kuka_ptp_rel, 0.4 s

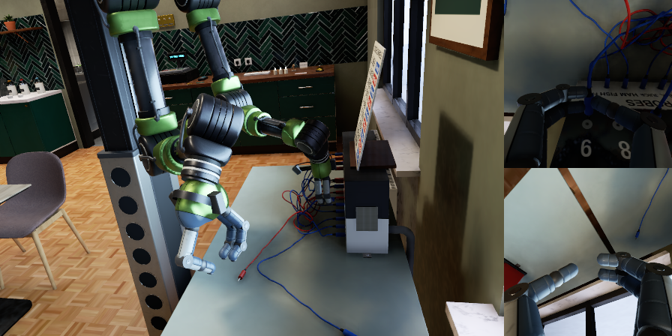R joints 46 -3 121 -34 -95 -115, 316 -539 319, 14 -6 -99, 47 88 2, 25, tips 0 -22 129, 12 20 131, -12 20 130. L joints -38 12 76 -35 -104 -58, 467 3 155, 10 -4 -99, 9 100 -3, 4, tips 0 12 128, 12 -9 131, -12 -10 132. Torso joints 831. Base. Camera 511 -1012 679, -23 90 -36, 97 21 -11

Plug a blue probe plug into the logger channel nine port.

R: GRIP(25.4)
L: PTP_REL {A1 0.35, A2 0.77, A3 -1.11, A4 0.26, A5 0.12, A6 -0.72}
L: GRIP(0.0)
